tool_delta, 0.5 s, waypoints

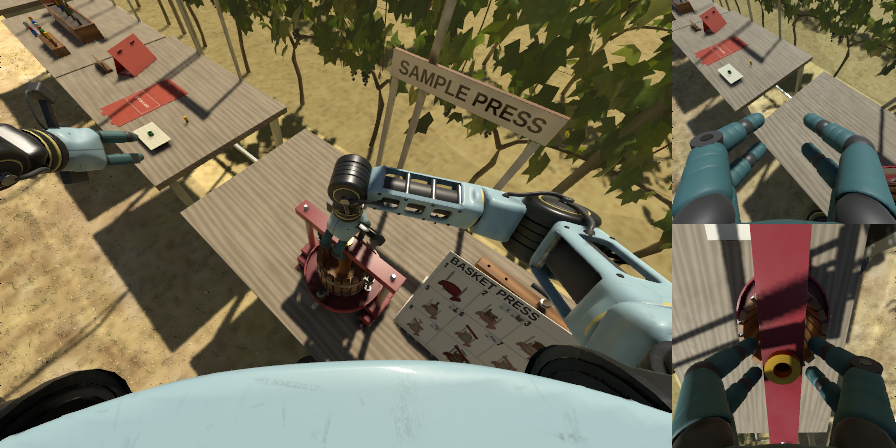R 23 547 281, -1 100 0, -68 0 -74, 51, tips 18 -34 131, 19 33 131, -19 33 131, -19 -33 131. L -420 345 381, -4 64 76, 100 0 5, 40, tips 19 28 131, 19 -28 131, -19 -28 131, -19 28 131. Base. Camera 824, 0 86 52, 100 0 0

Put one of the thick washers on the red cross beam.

R504483461501501499491t500505500i500496500m500496500r500504500 L500500500499500500501t500499500i500501500m500500500r500500500 B500500500
